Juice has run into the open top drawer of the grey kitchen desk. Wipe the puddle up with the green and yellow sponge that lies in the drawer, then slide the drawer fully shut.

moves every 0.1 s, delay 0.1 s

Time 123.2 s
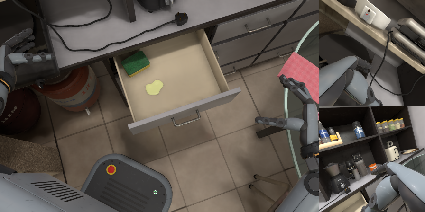C576 R568661296431546556552478582096t517487622i529606624m506607625r482607621e536676183 L411669338570540559570476433096t517513622i529394624m506393625r482393621e373664209

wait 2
Rr501490501
Rr504458495
Rr505436468
Rr504447448
Rr501474453
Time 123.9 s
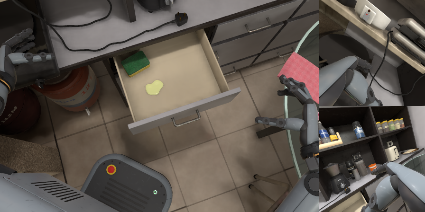C576 R568661296431546556553478582096t517487622i529606624m506607625r487552605e536676183 L411669338570540559570476433096t517513622i529394624m506393625r482393621e373664209

hold
Rr500500492
Rr500500497
R492503503499498498500
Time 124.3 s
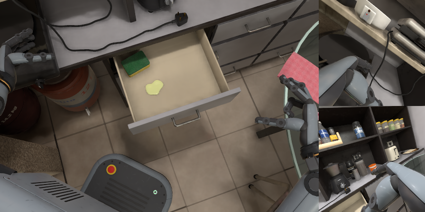C576 R568661296431546556553478582096t517487622i529606624m506607625r487540568e536676183 L411669338570540559570476433096t517513622i529394624m506393625r482393621e373664209

R480508508498495495500
R470513512498493492500
R462516515497491490500
R457518517497490488500
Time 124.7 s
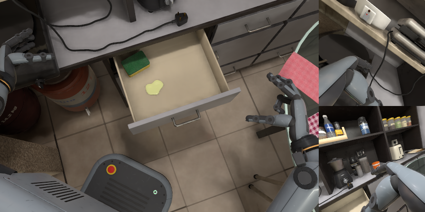C576 R558666300431553549544476587096t517487622i529606623m506607625r487540567e535676184 L411669338570540559570476433096t517513622i529394624m506393625r482393621e373664209

R455518518497489487500
R454519518496489487500
R453520518496489487500
R452520518496489487500
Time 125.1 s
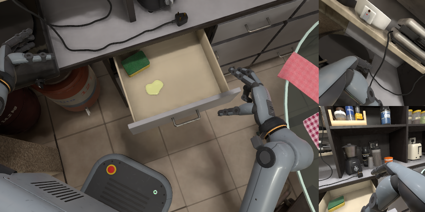C576 R538675307436569535524474594096t517487622i529606623m506607625r487540567e536676187 L411669338570540559570476433096t517513622i529394624m506393625r482393621e373664209

R452520518496489488500e500504519
R452519518497489488500e498504523
R452519519497488487500e499503525
R453520518496489487500
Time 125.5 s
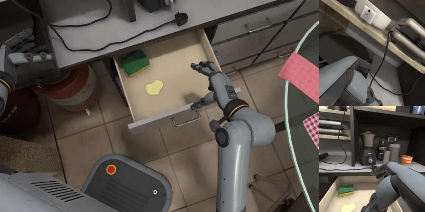C576 R517684314446581521502477597096t517487622i529606623m506607625r487540567e536678197 L411669338570540559570476433096t517513622i529394624m506393625r482393621e373664209

R452520518496489487500
R453521518497489488500
R454524518497490489500
R461527516498492491500
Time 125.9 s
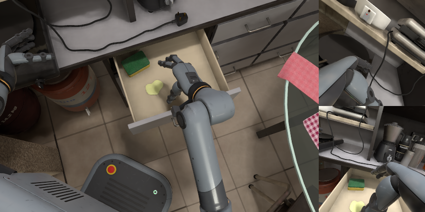C576 R497693321460591508482483597096t517487622i529606623m506607625r487540567e534678211 L411669338570540559570476433096t517513622i529394624m506393625r482393621e373664209

R471530514499495494500
R482530511499498497500
R489527508
R494519505
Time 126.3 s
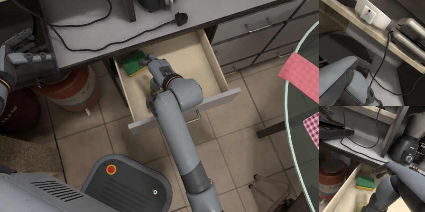C576 R486706327467594503474488596096t517487622i529606623m506607625r487540567e530679217 L411669338570540559570476433096t517513622i529394624m506393625r482393621e373664209

hold
R500501500501500500500
R500500499
hold
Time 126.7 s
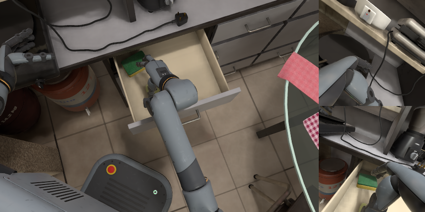C576 R485710327467594504474487596096t517487622i529606623m506607625r487540567e529679217 L411669338570540559570476433096t517513622i529394624m506393625r482393621e373664209

R497508504
R493522509
R490531513
R488533515e495498515
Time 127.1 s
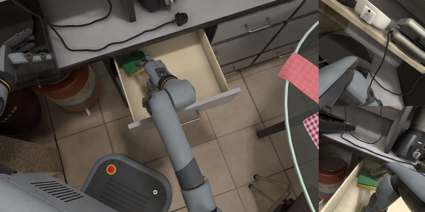C576 R482716330467594504474487596096t517487622i529606623m506607625r487540567e526679220 L411669338570540559570476433096t517513622i529394624m506393625r482393621e373664209

R488529515e502494519
R489522515e504493519
R491515512e503493516
R494511508e502495511
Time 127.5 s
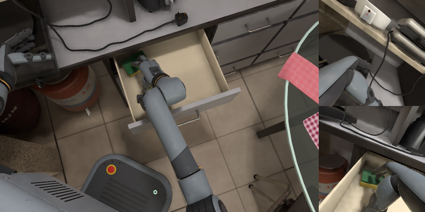C576 R477728336467594504474487596096t517487622i529606623m506607625r487540567e527676228 L411669338570540559570476433096t517513622i529394624m506393625r482393621e373664209

R497508505e502496507
R499508502e503497505
R499507501e503498503
hold
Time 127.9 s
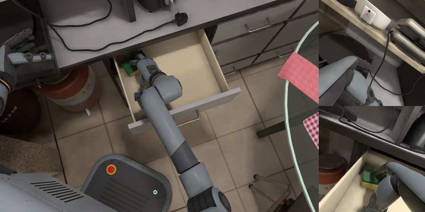C576 R476731338467594505474486596096t517487622i529606623m506606624r487540567e528675230 L411669338570540559570476433096t517513622i529394624m506393625r482393621e373664209

R500503500m500502500
hold
hold
hold
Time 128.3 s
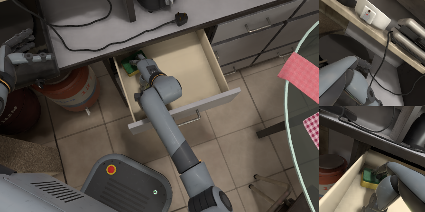C576 R476731338466594505474486596096t517487622i529606623m506606624r487540567e529675230 L411669338570540559570476433096t517513622i529394624m506393625r482393621e373664209

hold
hold
Rm500502501
hold
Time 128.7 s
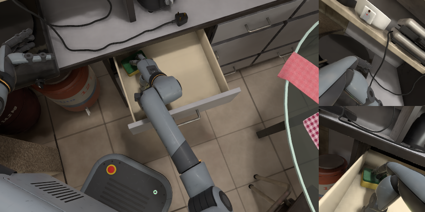C576 R476731338466594505474486596096t517487622i529606623m506606624r487540567e529675230 L411669338570540559570476433096t517513622i529394624m506393625r482393621e373664209

Rm500503501
hold
hold
Rm500502499
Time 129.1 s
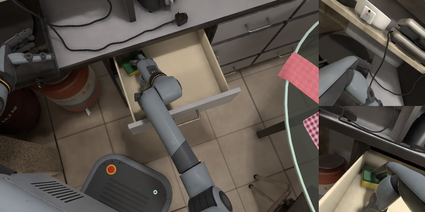C576 R476731338466594505474485596096t517487622i529606623m506607625r487540567e529675230 L411669338570540559570476433096t517513622i529394624m506393625r482393621e373664209

hold
hold
hold
hold
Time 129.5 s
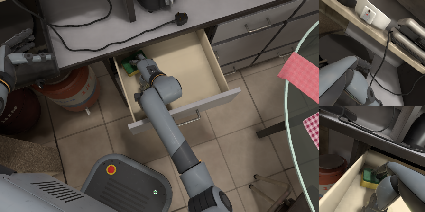C576 R476731338466594505474486596096t517487622i529606623m506607624r487540567e529675230 L411669338570540559570476433096t517513622i529394624m506393625r482393621e373664209

hold
hold
hold
hold
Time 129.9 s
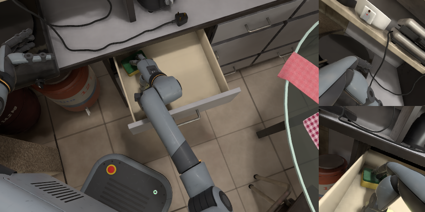C576 R476731338466594505474486596096t517487622i529606623m506607624r487540567e529675230 L411669338570540559570476433096t517513622i529394624m506393625r482393621e373664209

hold
hold
hold
hold
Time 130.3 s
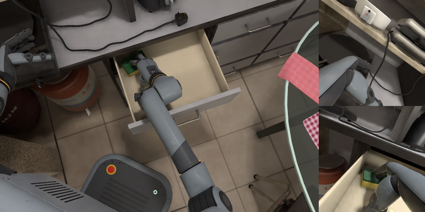C576 R476731338466594505474486596096t517487622i529606623m506607624r487540567e529675230 L411669338570540559570476433096t517513622i529394624m506393625r482393621e373664209

R501502494
R502502488
R503503484m500501501
R504503482
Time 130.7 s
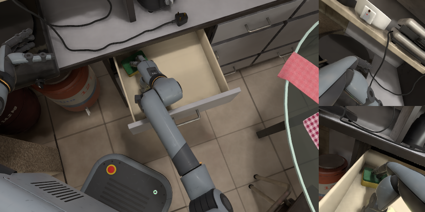C576 R476731335466594505474485596096t517487622i529607623m506611624r487540567e530676226 L411669338570540559570476433096t517513622i529394624m506393625r482393621e373664209

R504503481m500495502
R504503481m500493502
R504503482m500491502
R503502485m500489502
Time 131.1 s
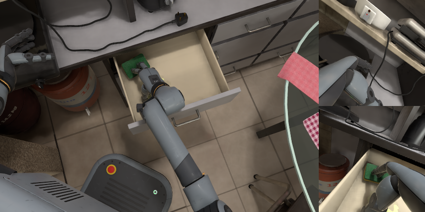C576 R478731328466594506475485596096t517487622i529607623m506614624r487540567e532678219 L411669338570540559570476433096t517513622i529394624m506393625r482393621e373664209

R501496492m500489502
R500491499498500501500m500491501
R498492510498500503500
R496495519498501505500m500501500
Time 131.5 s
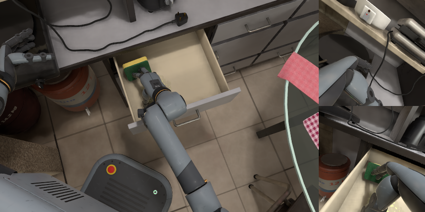C576 R479728326465594505475486596096t517487622i529606623m506602625r487540567e533677219 L411669338570540559570476433096t517513622i529394624m506393625r482393621e373664209

R496497522498502505500m500504499
R496499521498502505500m500505499
R497500518499501505500
R497500515499501504500
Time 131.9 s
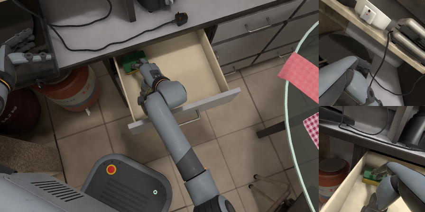C576 R476728335458591502478487597096t517487622i529606623m506606625r487540567e531675228 L411669338570540559570476433096t517513622i529394624m506393625r482393621e373664209

R499500509
hold
R500499500
hold
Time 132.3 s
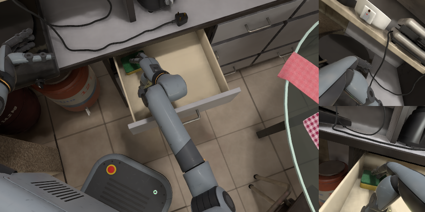C576 R476728338456590502479488597096t517487622i529606623m506607624r487540567e530675230 L411669338570540559570476433096t517513622i529394624m506393625r482393621e373664209

R500500500
R500503500501499496500
R499506500502498492500
R499507500502498490500
